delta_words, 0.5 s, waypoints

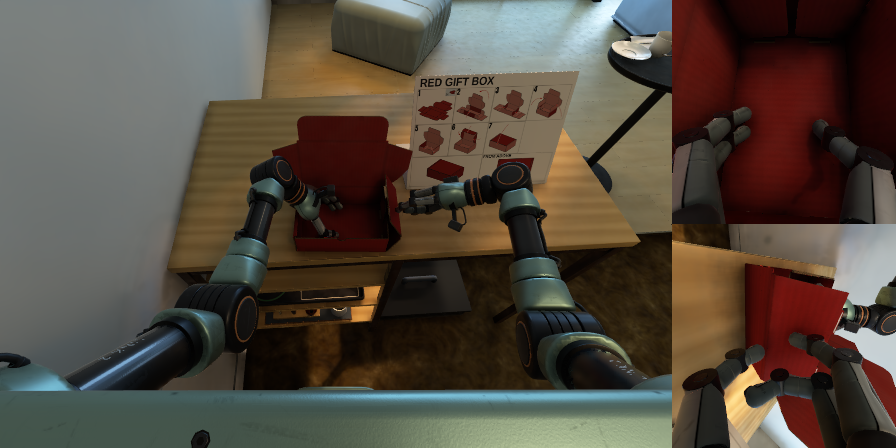R 165 610 444, -84 53 15, -55 -81 -21, 9, tips 0 -30 142, 12 14 146, -12 -22 98. L -5 691 455, 56 82 5, -1 7 -100, 68, tips 0 41 145, 12 -44 147, -12 -46 146. Base. Head 0 57. Camera 1532, 0 84 54, 100 0 0

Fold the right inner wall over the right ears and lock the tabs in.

R left 40 down 10 near 3 tipaway 2 ccw 3 tipright 5t500503497i500505501m500500500 L left 1 down 13 near 4 tipaway 0 open 4t500503501i500500500m500500501 B500500501
